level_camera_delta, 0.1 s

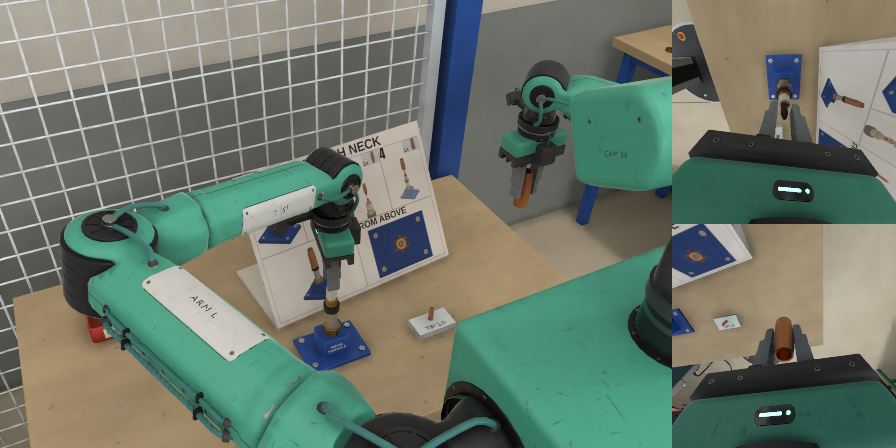R 354 702 1003, 1 100 0, 91 -1 42, 26. L -6 756 815, -1 100 0, -25 0 97, 19. Base. Camera 938, 0 62 79, 100 0 0

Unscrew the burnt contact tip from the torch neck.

R500500500500500500475 L500500500500557500500 B500500500
